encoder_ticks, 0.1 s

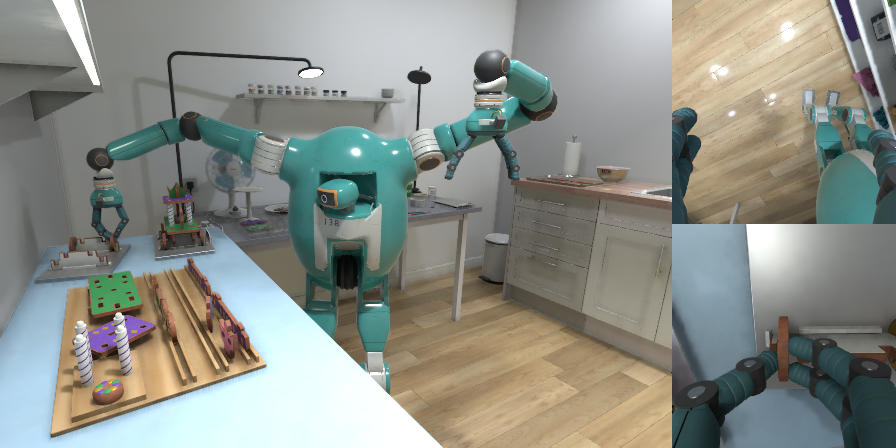R joints 94 139 -121 78 115 -69 19, 58 -752 72, 0 1 -100, 34 -94 -1, 4, tips 0 -11 145, 12 10 146, -12 9 147. L joints 139 99 -99 121 -57 100 -41, 316 314 299, 0 0 -100, 0 -100 0, 126, tips 0 75 145, 12 -74 147, -12 -74 147. Torso joints 476. Base. Camera 1250 3 414, -97 -3 -25, -3 100 0
3121,3627,669,2936,3355,1259,2263,4,0,-11,145,12,10,146,-12,9,147,3626,3175,926,3424,1401,3185,1585,126,0,75,145,12,-74,147,-12,-74,147,476,0,0,2048

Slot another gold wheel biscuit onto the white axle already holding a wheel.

3124,3625,661,2935,3357,1265,2262,0,0,-4,143,12,4,144,-12,2,144,3627,3175,926,3424,1401,3185,1586,126,0,75,145,12,-74,147,-12,-74,147,476,0,0,2048
